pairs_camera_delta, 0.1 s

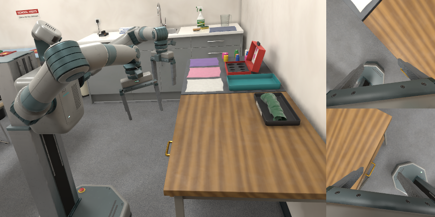R -76 16 1171, 23 89 39, -95 29 -10, 128. L 8 -156 1513, 9 90 43, 73 23 -64, 128. Base. Camera 1497, -9 -90 -42

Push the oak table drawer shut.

done
